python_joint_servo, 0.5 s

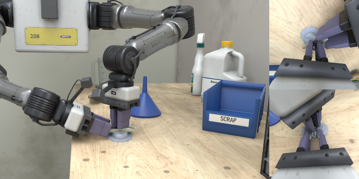R joints 55 -6 -66 48 111 -49 104, 565 219 27, -9 92 -39, 99 10 0, 26. L joints 86 44 -106 91 86 -71 2, 559 262 38, 0 0 -100, -72 -69 0, 13. Torso joints 360. Camera 1316 222 277, -98 10 -19, 10 99 2
right.servo_j([0.960, -0.107, -1.155, 0.836, 1.929, -0.851, 1.809])
right.gripper.move(0.026)
left.servo_j([1.498, 0.760, -1.854, 1.587, 1.507, -1.235, 0.039])
left.gripper.move(0.013)
torso.move(0.360)

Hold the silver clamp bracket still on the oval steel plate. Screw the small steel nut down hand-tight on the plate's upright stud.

right.servo_j([0.958, -0.102, -1.157, 0.846, 1.928, -0.848, 1.815])
right.gripper.move(0.022)
left.servo_j([1.506, 0.756, -1.884, 1.590, 1.512, -1.214, -1.181])
left.gripper.move(0.009)
